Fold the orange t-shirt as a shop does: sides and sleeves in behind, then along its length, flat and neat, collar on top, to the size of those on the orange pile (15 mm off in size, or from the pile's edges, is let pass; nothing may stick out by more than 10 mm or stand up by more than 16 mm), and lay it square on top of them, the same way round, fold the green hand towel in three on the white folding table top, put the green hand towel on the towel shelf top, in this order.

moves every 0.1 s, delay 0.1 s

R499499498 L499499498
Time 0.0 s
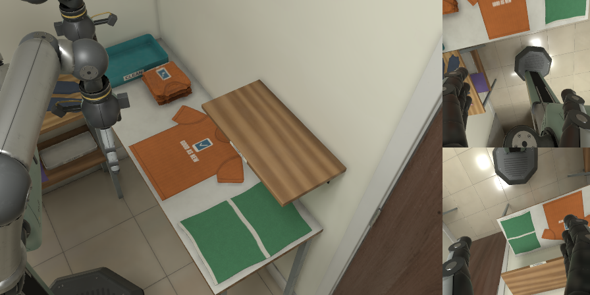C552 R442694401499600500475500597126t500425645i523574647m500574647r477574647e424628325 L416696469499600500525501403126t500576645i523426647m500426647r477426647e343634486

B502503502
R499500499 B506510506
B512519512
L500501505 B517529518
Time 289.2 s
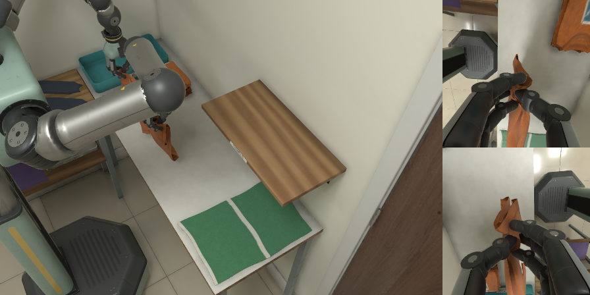C552 R453772483500600499414500449000t500492644i523500644m500510648r477498645e471671417 L415772547500600500586500551003t500507644i523504644m500487647r477498645e359676588

hold
hold
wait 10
R495499496 L494499496
R490499493 L490499493499500501500
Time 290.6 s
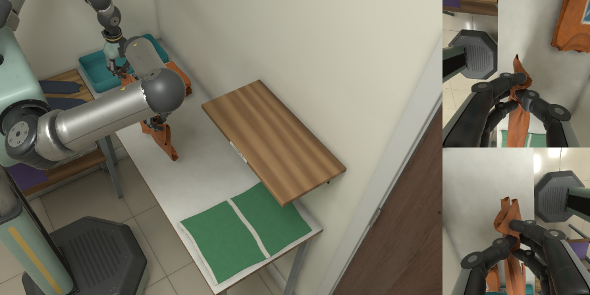C552 R453772483500600499414500449000t500492644i523500644m500510648r477498645e471671417 L415772547500600500586500551003t500507644i523504644m500487647r477498645e359676588

R488500492500500501500 L488499491
R488500492499500501500 L488500491
R490501493499500501500 L490501493499500501500
R492501494499500501500 L492501494
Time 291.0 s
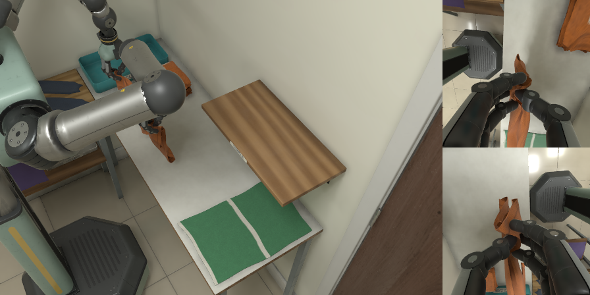C552 R449772481499600499414499449000t500492644i523500644m500510648r477498645e471672416 L410772544499600499586501551003t500507644i523504644m500487647r477498645e357676589

R495502495 L495502496499500501500
R498502497500500501500 L498502497500500501500
R502504499 L502504499
R506507501500500499500 L506507502501500499500
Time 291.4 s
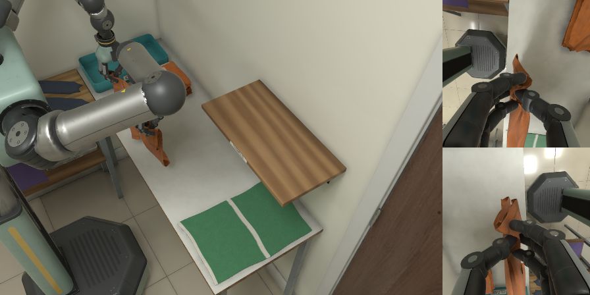C552 R446773479498600498414497449000t500492644i523500644m500510648r477498645e472672416 L408773542497600498586503551003t500507644i523504644m500487647r477498645e358677589

R509509504501500498500 L509509505501500498500
R511510506 L511510506501500498500
R511511506501500499500 L510511506
R510511505501500498500 L510511505501500498500
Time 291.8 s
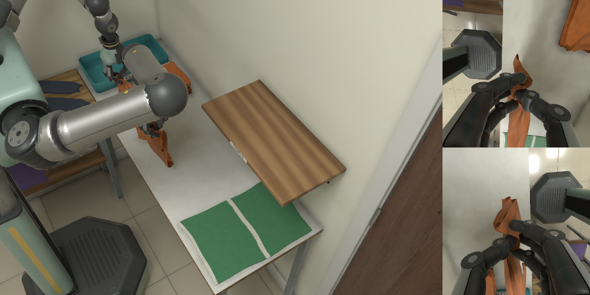C552 R450777481499600499414498449000t500492644i523500644m500510648r477498645e473675417 L412777544499600499586501551003t500507644i523504644m500487647r477498645e360679589

R509511505501500498500 L509510505
R509511505500500498500 L508510505501500498500
R509511505500500498500 L509511505502500498500
R509511505500500497500 L509512505e510504497
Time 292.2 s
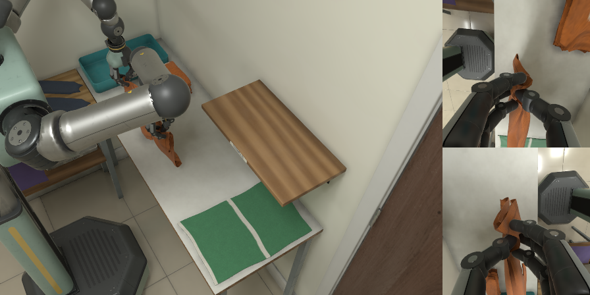C552 R455783483501600499414501449000t500492644i523500644m500510648r477498645e473678420 L417782547501600500586499551003t500507644i523504644m500487647r477498645e363682589

R509512504e500504509 L509511505501500499500
R509512505500500498500 L509511505501500498500
R509511505501500497500 L508512505501499498500
R509512505 L508512505501500498500
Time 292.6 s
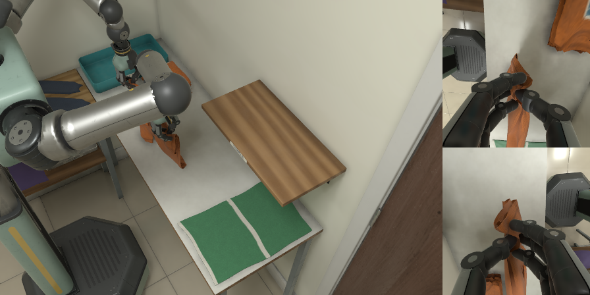C552 R460788486504600499414503449000t500492644i523500644m500510648r477498645e474680424 L421788549503600502586497551003t500507644i523504644m500487647r477498645e366684589

R509513505500500497500 L509511505501500498500
R509513504500500497500 L509512504501500498500
R509512505500500497500 L508512505502500498500
R508512504500500497500 L508511505502500498500
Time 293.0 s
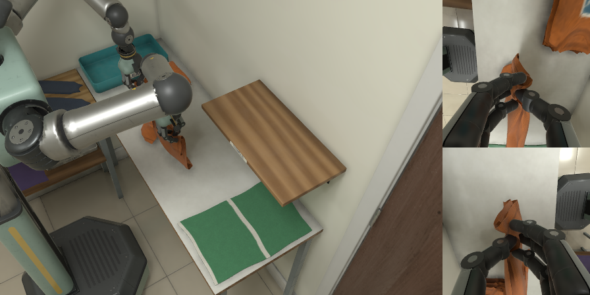C552 R464794488508600499415507449000t500492644i523500644m500510648r477498645e474684427 L425793552505600503586494551003t500507644i523504644m500487647r477498645e368688588

R508512504501500496500 L508511504501500498500
R508513505501500497500 L508511504501500498500
R509512505500500497500 L508511505501500498500
R509511504500500497500 L509510505501500498500
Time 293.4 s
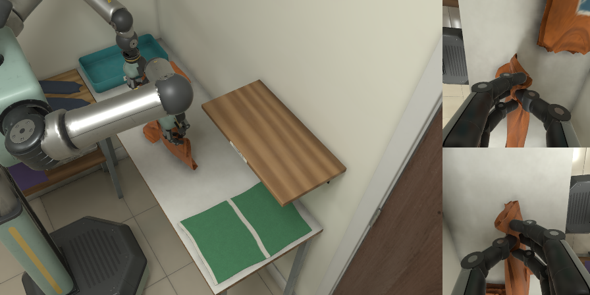C552 R467799490512599499415510448000t500492644i523500644m500510648r477498645e474687431 L429798554508600504586491551003t500507644i523504644m500487647r477498645e371691588

R509510505500500497500 L509509505502500498500
R509509505500500497500 L508508505502500498500
R509509505500500497500 L508507505501500498500
R509508505500500497500 L508507505501500497500
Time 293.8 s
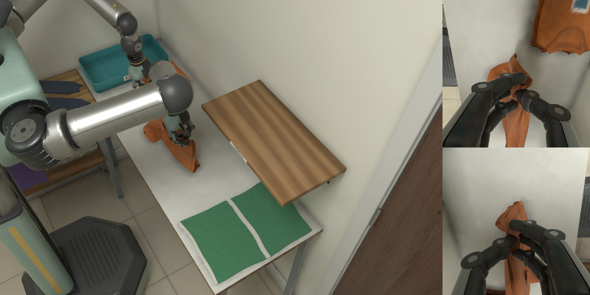C552 R472805493517599499415514448000t500492644i523500644m500510648r477498645e474691434 L434803556510599507585488551003t500507644i523504644m500487647r477498645e373694587

R508507505500500497500 L507507505
R508507505500500497500 L507506505501500498500
R508507504500500497500 L508505504502500498500e506502497
R508507504500500497500 L508505504502500498500e506502497
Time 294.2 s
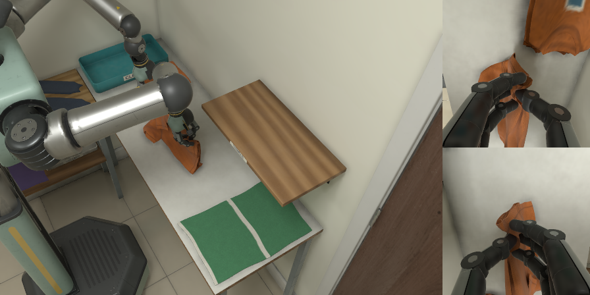C552 R477809496521598498416517448000t500492644i523500644m500510648r477498645e473693438 L438807559514599507585485551003t500507644i523504644m500487647r477498645e374697587

R508506504500500497500 L508504504e506503497
R508505504 L507504504501499498500
R507505504500500498500e500512504 L506504504
R506504503500500498500e501513502 L505504503501500499500
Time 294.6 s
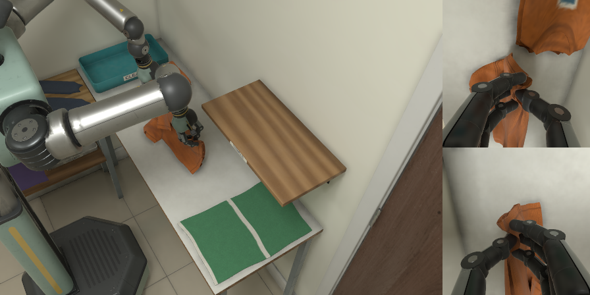C552 R480812498524597498417520448000t500492644i523500644m500510648r477498645e473696441 L442809561516598509584481551003t500507644i523504644m500487647r477498645e376698586

R506504503500500498500e500510503 L505503502
R506503502500500498500 L505502502501500498500
R503502501
L500499501
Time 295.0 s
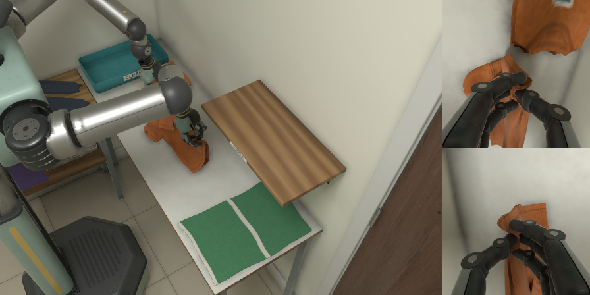C552 R483814500527596498417522448000t500492644i523500644m500510648r477498645e473700442 L444811562518598510584480550003t500507644i523504644m500487647r477498645e377699586

hold
L499499499
hold
hold
hold
